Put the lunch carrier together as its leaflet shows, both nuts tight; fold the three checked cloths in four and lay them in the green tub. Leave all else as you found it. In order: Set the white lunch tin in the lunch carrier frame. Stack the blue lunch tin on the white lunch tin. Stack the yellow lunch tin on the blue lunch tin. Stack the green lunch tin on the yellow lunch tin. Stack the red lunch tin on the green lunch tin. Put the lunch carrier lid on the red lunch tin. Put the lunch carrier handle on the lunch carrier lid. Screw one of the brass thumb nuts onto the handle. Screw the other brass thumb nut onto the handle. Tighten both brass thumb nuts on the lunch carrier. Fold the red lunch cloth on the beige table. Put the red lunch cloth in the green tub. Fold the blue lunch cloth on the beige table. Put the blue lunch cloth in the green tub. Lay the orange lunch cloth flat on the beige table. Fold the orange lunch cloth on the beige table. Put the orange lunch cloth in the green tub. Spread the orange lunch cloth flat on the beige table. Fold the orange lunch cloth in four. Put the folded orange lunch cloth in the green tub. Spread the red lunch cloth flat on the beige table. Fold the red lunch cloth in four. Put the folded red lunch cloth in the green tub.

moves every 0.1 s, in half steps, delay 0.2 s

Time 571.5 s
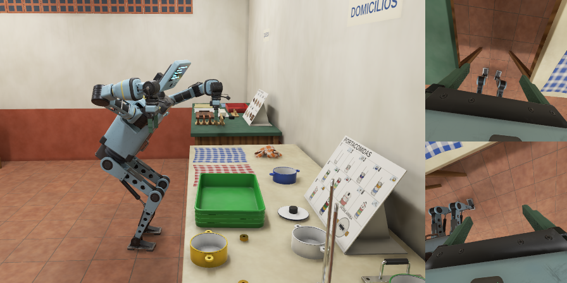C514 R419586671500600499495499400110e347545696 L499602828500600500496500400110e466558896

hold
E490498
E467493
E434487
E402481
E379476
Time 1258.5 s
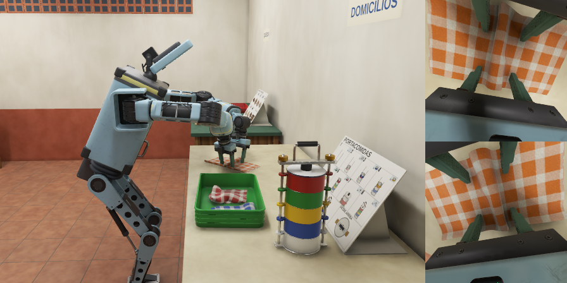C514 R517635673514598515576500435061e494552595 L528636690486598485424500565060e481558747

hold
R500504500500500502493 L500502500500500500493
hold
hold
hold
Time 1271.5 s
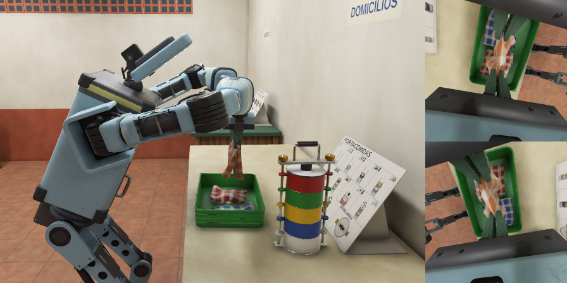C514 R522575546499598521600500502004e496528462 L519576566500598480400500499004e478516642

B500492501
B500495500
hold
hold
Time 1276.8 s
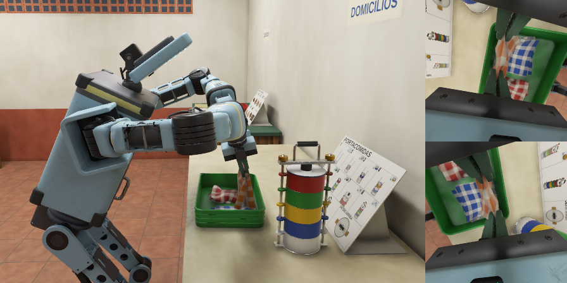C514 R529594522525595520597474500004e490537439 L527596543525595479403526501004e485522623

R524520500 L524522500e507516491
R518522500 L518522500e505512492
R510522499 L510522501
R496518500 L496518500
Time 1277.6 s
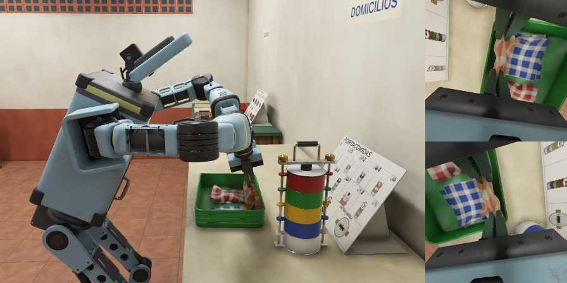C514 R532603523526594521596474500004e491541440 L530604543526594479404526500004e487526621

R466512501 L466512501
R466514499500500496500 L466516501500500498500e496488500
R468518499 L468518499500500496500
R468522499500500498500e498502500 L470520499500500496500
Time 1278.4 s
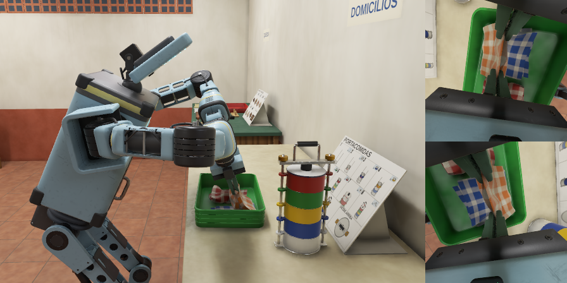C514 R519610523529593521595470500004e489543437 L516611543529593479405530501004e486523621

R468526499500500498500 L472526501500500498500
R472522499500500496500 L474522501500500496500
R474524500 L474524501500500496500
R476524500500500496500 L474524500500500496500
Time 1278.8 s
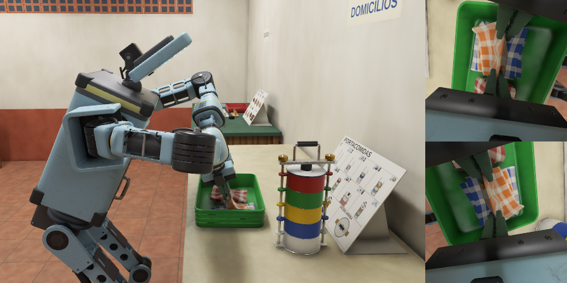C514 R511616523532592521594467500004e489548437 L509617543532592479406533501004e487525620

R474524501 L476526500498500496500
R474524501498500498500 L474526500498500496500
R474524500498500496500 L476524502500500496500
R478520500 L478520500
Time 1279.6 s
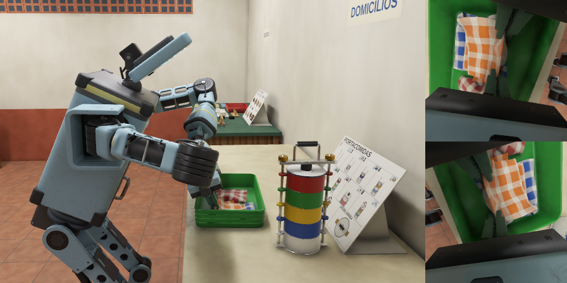C514 R501625523536591520593463500004e490555438 L499626543536591479407537501004e489532617

L500500500
hold
hold
hold
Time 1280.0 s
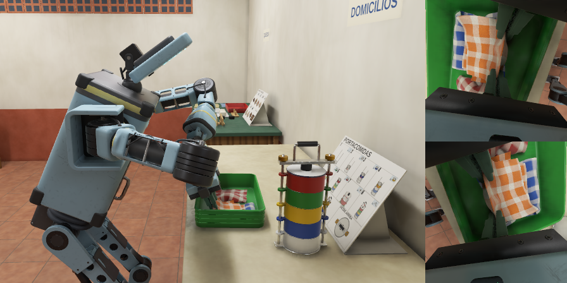C514 R501625523536591521593463500004e490554438 L499627543536591479407537501004e489532617

R496496500500500498521 L496498500500500500521
R494494499 L492496499
R494496499500500500500 L492496499
R496498500 L496496500
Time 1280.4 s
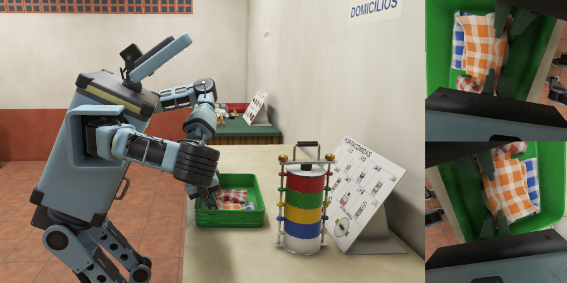C514 R500625523537591521593462500017e490554438 L499626543536591479407537501016e489532617

R498496500500500502500 L498496500
R498492500 L498492500500500502500
R496484502500500504500 L496484502499500506500
R494476501501500508500 L494476501499500508500
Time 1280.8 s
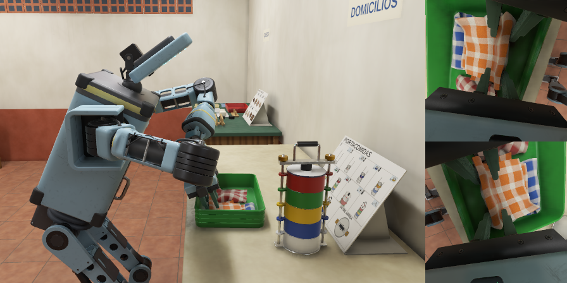C514 R499624522536591520593463500025e490554438 L497625543536591479407537501025e489531617

R492470501501500510500 L492470499501500510500
R490466499499500510500 L490466499501500510500
R492464501499500510500 L496464504501500510500
R498466502501500510500 L499466508501500510500
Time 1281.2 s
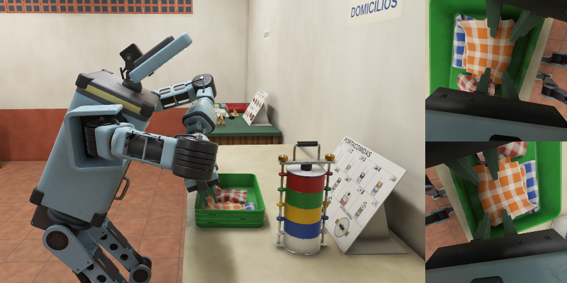C514 R498617523530593521595469500025e489549437 L496619543530593479405531501025e487526619

R506468505501500508500 L509468515503498510500e488474517
R512468505499500508500 L518470520505498509500e488476517
R517468508499500506500 L526470525507498509500e488478519
R521470508499500506500 L529472529507498509500
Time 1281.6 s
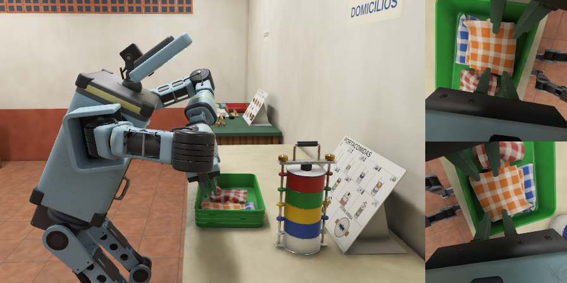C514 R498610523524595521597476499025e489544437 L498612546523595482403524501025e485520623

R521470508499500506500 L531472531507500509500
R521470510499500506500 L531472531509500507500
R519474508499500506500 L527476529507498507500
R518478506 L524478522505498507500
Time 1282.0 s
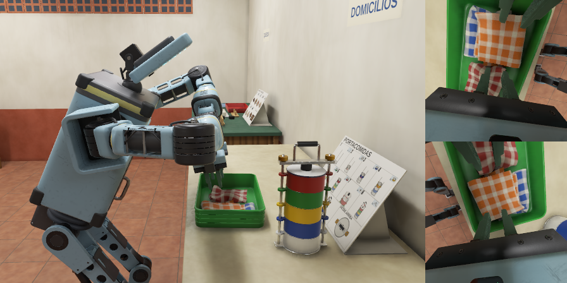C514 R502604525520596521598480500025e489542438 L503606552517598486402518501025e483518627

R512484505500500502500 L519484516506498505500
R506490503 L511492511
R504496500e500492502 L504496504502500500500
Re500492502 L502498502
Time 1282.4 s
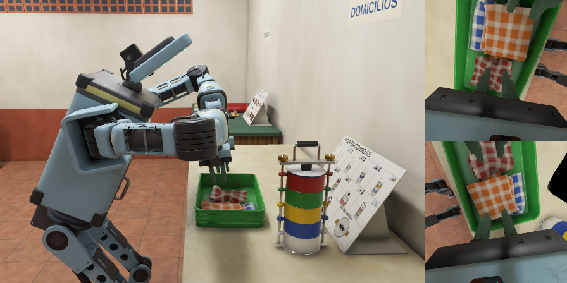C514 R505599526517596520598482500025e490539439 L508602557514599491401514501025e482518630

hold
hold
hold
hold
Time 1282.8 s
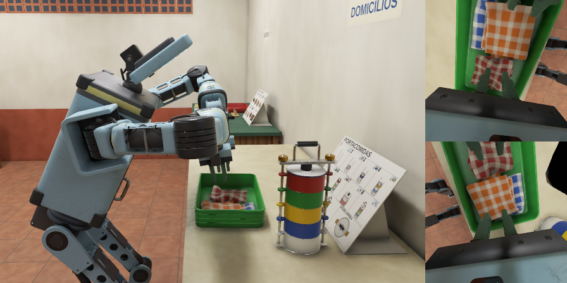C514 R506599526517596520598482500025e490538439 L508602557514599491401514501025e482518630

L497504506e498494500
L497508514502500502527
L494516525504500504500
L488524537503500506500
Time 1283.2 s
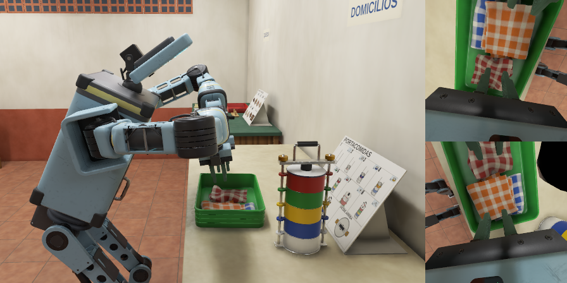C514 R506599526518596520598482500025e490538439 L508602558513599492401513501027e482517631

L485526547503500508500
L485530555505500509500
L484534557507500509500e493510531
L485532555507500509500e493512529
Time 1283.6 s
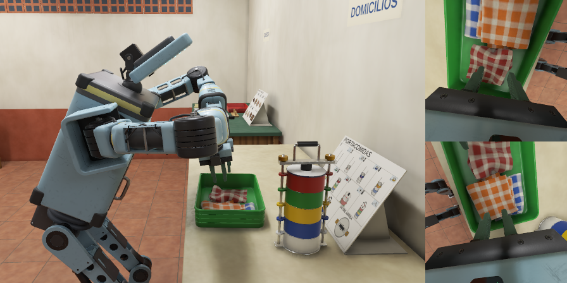C514 R506599526517596520598482500025e490538439 L505608568508600495400508501052e481520638

L485528549505498509500e493514527
L488524543505498509500e494510524
L493516531
L496510520502500502500
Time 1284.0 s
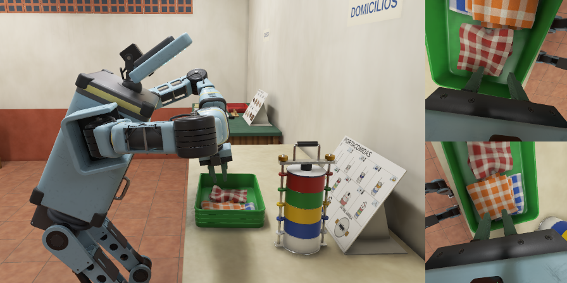C514 R506599526517596520598482500025e490538439 L502614579501600499400501500052e479523644

L497506508
hold
hold
L500504500
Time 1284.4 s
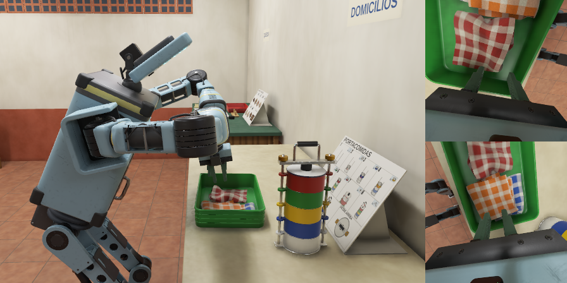C514 R506599526517596520598482500025e490537439 L501616581500600500400500500052e479524645

L498510502
L496520502
L496530502
L496536502
L496538504
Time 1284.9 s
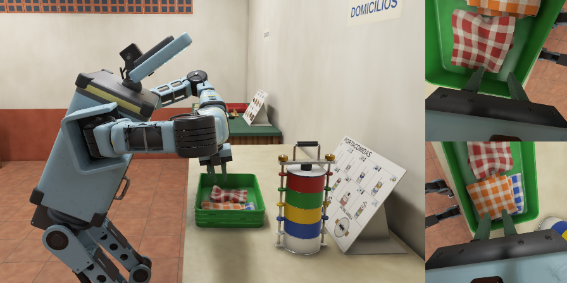C514 R506599526517596520598482500025e490537439 L500619581500600500400500500052e480526645

L498536502e509518491
L500532500e509514487
L500524500
L500518500500500500500
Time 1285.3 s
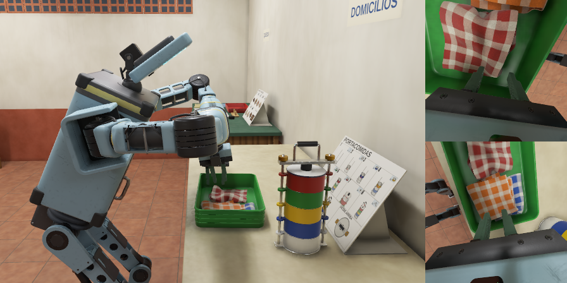C514 R506599527517596520598482500025e490538439 L500627582500600500400500500052e482530644

L500516502
L500510500e501518506
L500504500
hold
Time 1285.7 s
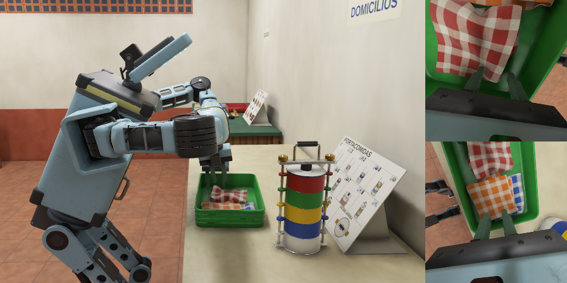C514 R506599526517596520598482500025e490538439 L500631582500600500400500500052e482533644

hold
L500500500500500500483
hold
hold
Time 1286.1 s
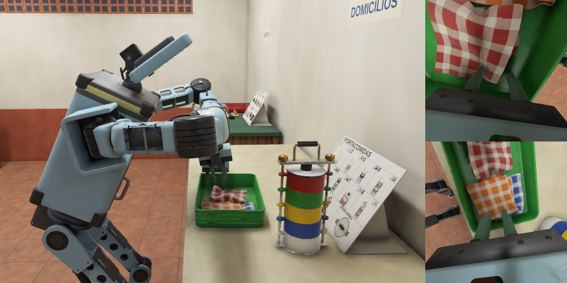C514 R506599526517596520598482500025e490538439 L500631582500600500400500500051e482533644

hold
L500500500500500500490
L500500500500500500490
L500500500500500500490
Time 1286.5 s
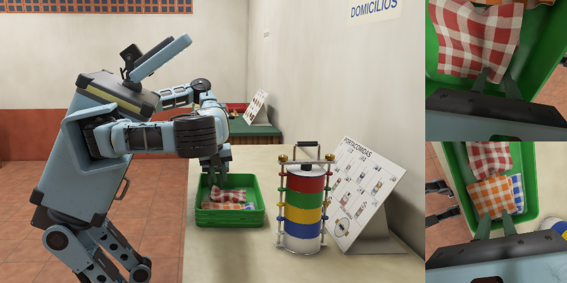C514 R506599526517596520598482500025e490538439 L500631582500600500400500500028e482533644

L500500500500500500490
L500500500500500500497
hold
L500500500500500500491
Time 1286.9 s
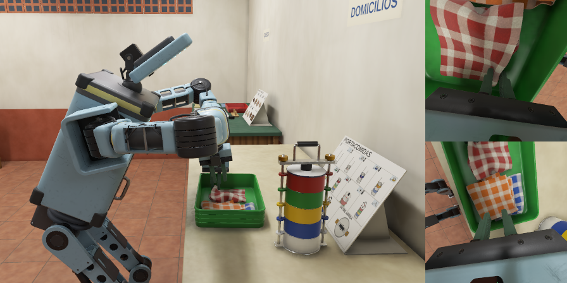C514 R506599526517596520598482500025e490538439 L500631582500600500400500500018e482534644

L500500500500500500491
L500500500500500500495
hold
hold
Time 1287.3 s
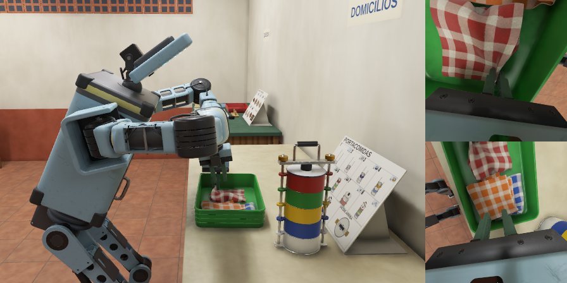C514 R506599526517596520598482500025e490538439 L500631582500600500400500500007e482534644

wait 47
L500494500
L502488500
L504476500
L504466500
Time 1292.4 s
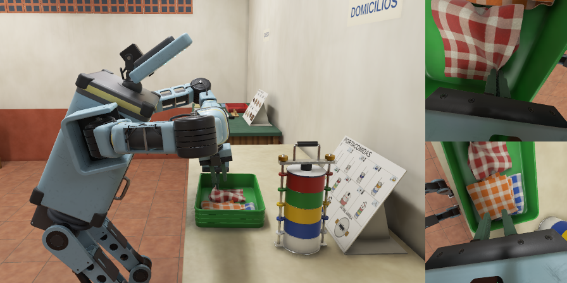C514 R506599526517596520598482500025e490538439 L500630582500600500400500500003e482533644

L506454499
L508448499
L508446501
L506446501e488470503
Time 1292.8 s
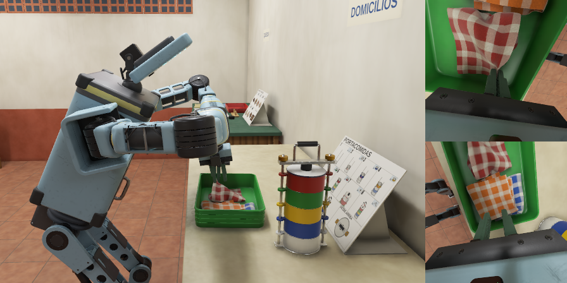C514 R506599526517596520598482500025e490538439 L501622582500600500400500500003e481530646

L506446501e485466505
L508446499e485470509
L510444499496500500500e485478511
L512442499494498499500e482480516
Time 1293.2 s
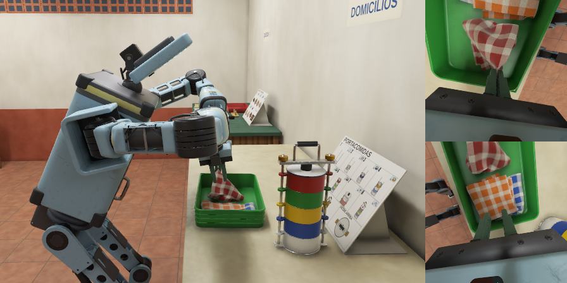C514 R506599526517596520598482500025e490538439 L503609582500600500400500500003e477522647

L512442501492496499500e480480518
L512440499490496499500
L514438499488496499500
L516438500488496501500
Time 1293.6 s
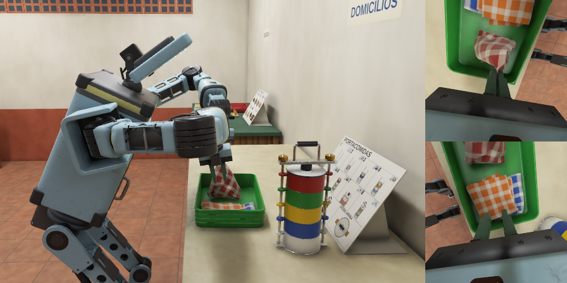C514 R506599526518596520598482500025e490538439 L506596582501600494400501498003e473517651

L516436502488496501500
L514436499488496499500e481484514
L514436499486494499500e479482514
L516434500486494499500
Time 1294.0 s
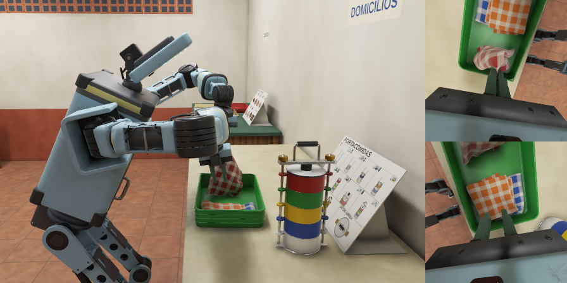C514 R506599526517596520598482500025e490538439 L509582582502599485400501495003e468515655

L516434502488496499500
L514436503488496499500
L512436503488496499500
L509436507488496499500e483486510
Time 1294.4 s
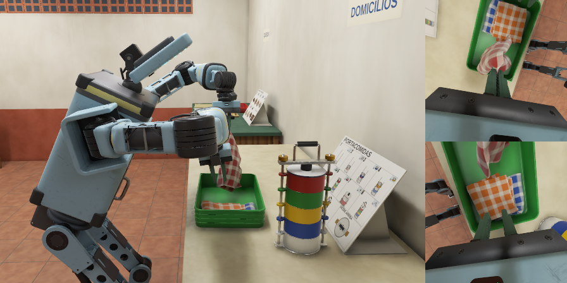C514 R506599526517596520598482500025e490538439 L512567582503597475400501491003e465513658

L509438509488496499500e481482508
L509438511488494499500
L507436511488494499500
L507434511488496499500e497510510
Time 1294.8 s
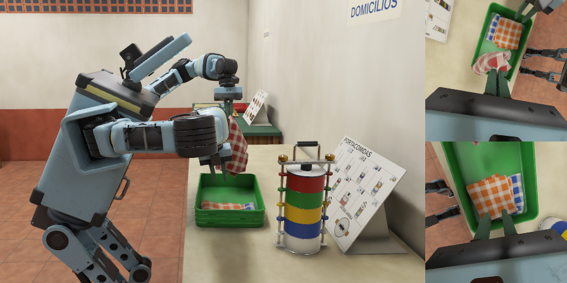C514 R506599526517596520598482500025e490538439 L514554584505594467401501487003e461510660

L509434511488496499500
L509436511488496501500
L509434509488496499500
L507438509490496499500e504502498
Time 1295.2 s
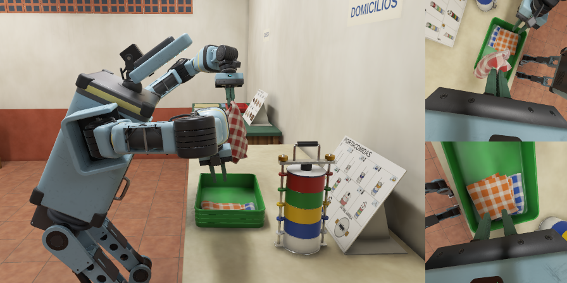C514 R506599527517596520598482500025e490538439 L516539586507591458401501484003e460511662

L507444509490496499500
L507456509492496499500
L505468507494498499500
L502480502
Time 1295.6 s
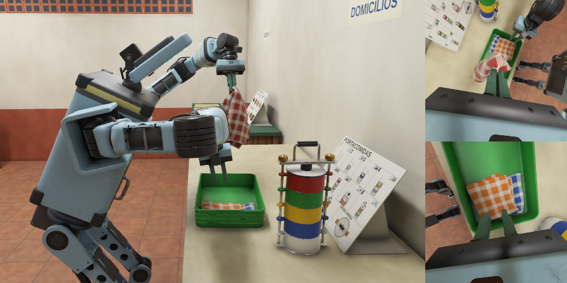C514 R506599526518596520598482500025e490537439 L518528588509588453402500481003e460511662

L500490500
hold
hold
hold
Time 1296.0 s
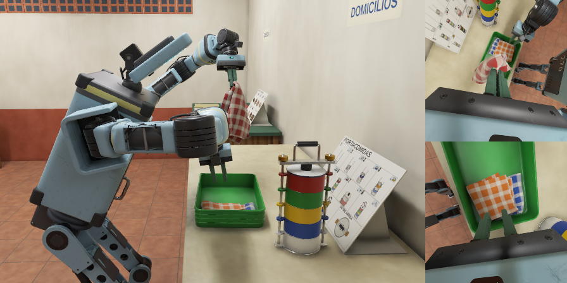C514 R506599526517596520598482500025e490538439 L518524589509587451402500481003e460510661

hold
hold
hold
hold
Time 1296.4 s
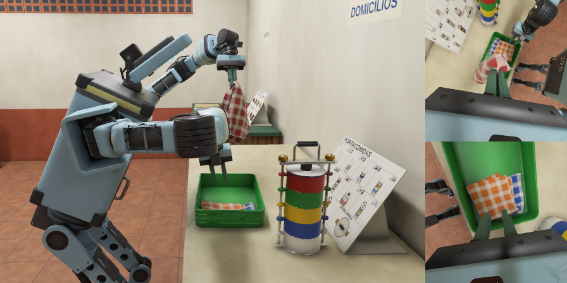C514 R506599526517596520598482500025e490538439 L518524589509587451402500481003e460510661

hold
hold
B500501500
B500503500
B500506500
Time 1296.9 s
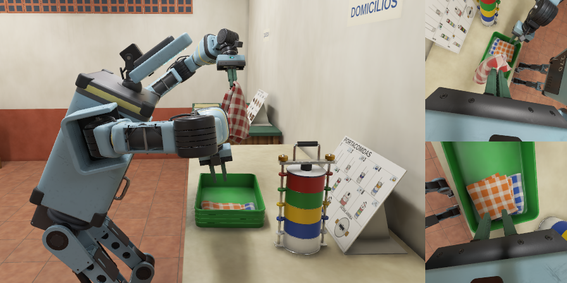C514 R506599526517596520598482500025e490538439 L518524589509587451402500481003e460510661

B500508500
B501511500
B501514500
B501517500
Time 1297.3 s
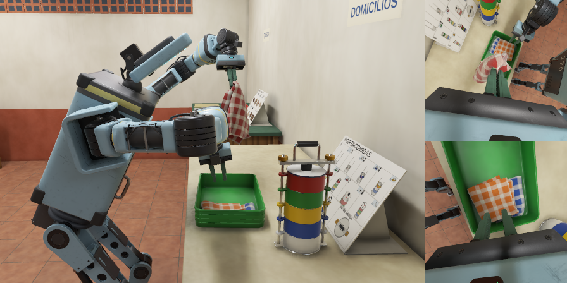C514 R505599529517596520598482500025e490538442 L518524591509587451402500481003e460510663

B501519500
B501521500
B501524500
B501526500
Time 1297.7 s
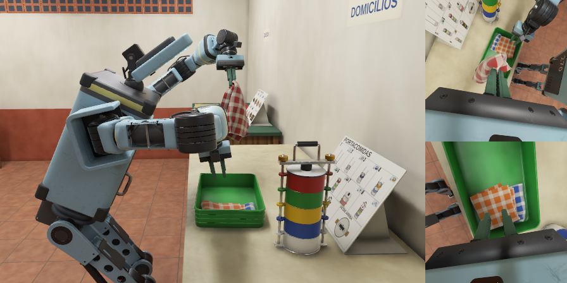C514 R505599538517596520598482500025e489538451 L517524600509587451402500481003e460510672

B501528500
B501530500
B501532500
B501533500
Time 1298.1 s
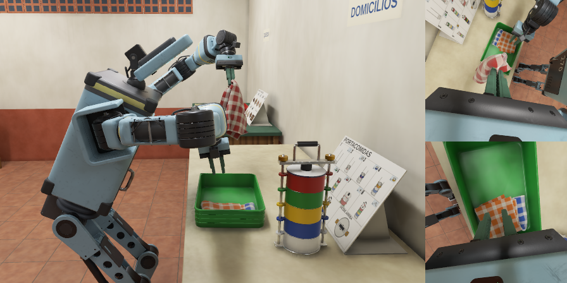C514 R504599550517596520598482500025e488538463 L517524612509587451402500481003e459510685

B502534500
B502536500
B501537501
B501538501
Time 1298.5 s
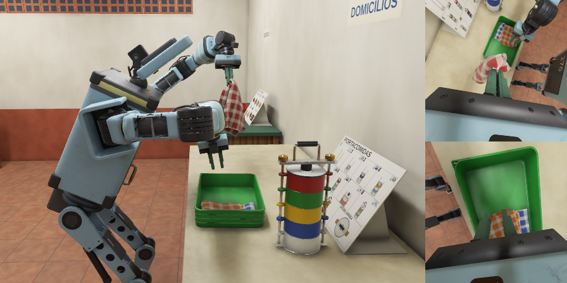C514 R504599563518596520598482500025e488538474 L516524625509587451402500481003e458510696

B502539500
B502539500
B502540500
B502539500
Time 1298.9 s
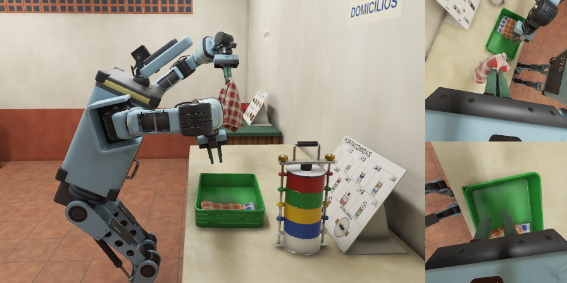C514 R502599582517596520598482500025e487538495 L515524645509587451402500481003e457510717

B502539500
B501539500
B501539500
B502538500
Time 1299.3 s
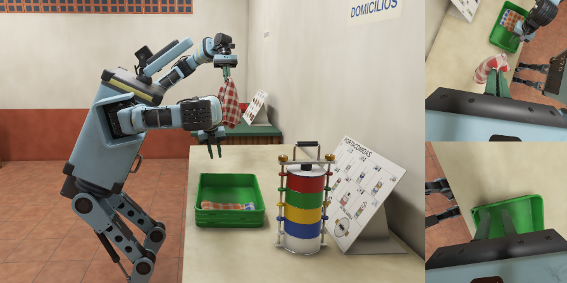C514 R502599598517596520598482500025e486538508 L514524660509587451402500481003e456510730

B502537500
B501536500
B501535500
B502534500
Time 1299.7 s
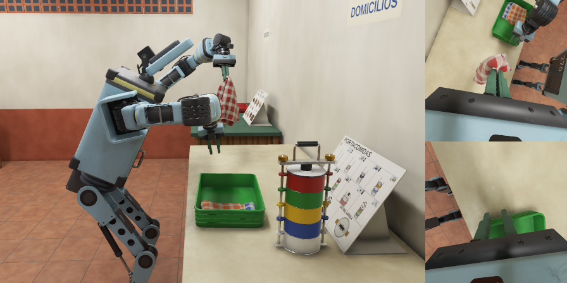C514 R500599616517596520598482500025e485538529 L513524678509587451402500481003e455510750

B502532500
B501530500
B501528500
B501526500
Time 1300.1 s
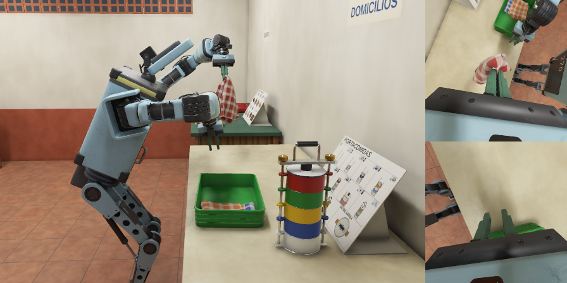C514 R500599630517596520598482500025e484538543 L512524693509587451402500481003e454510765

B501524500
B501522500
B501520500
B501517501
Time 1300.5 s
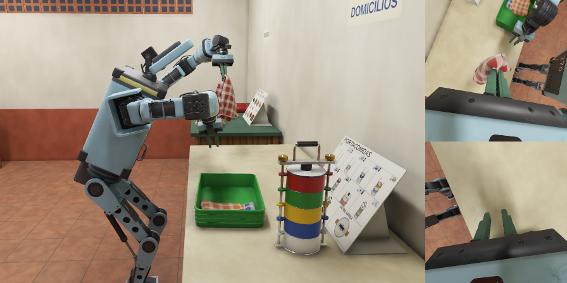C514 R499599641517596520598482500025e483538554 L511524703509587451402500481003e453510775

B500514501
B500511500
B500509499
B501506500
